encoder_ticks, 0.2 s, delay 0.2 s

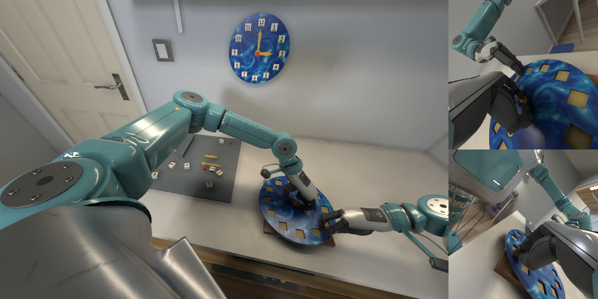R joints 76 15 -72 53 126 -86 -95, 486 -14 46, -24 34 -91, -53 74 41, 0, tips 12 45 120, 23 46 124, 3 51 126. L joints 97 37 -105 94 107 -41 -36, 507 88 31, 0 1 -100, -15 99 1, 7, tips 18 -31 106, 18 -63 108, 7 -43 64. Torso joints 240. Base. Head 47 41. Camera 154 62 502, 52 55 -66, 73 -68 0
2912,2215,1229,2656,3479,1065,973,0,12,45,120,23,46,124,3,51,126,3147,2474,852,3120,3262,1587,1640,7,18,-31,106,18,-63,108,7,-43,64,240,0,0,2048,2582,2514

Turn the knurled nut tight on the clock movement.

2910,2214,1227,2653,3477,1065,972,0,11,41,121,25,51,126,4,50,126,3056,2308,1012,2810,3405,1147,1005,0,18,-35,104,19,-56,105,7,-44,63,239,0,0,2048,2581,2514
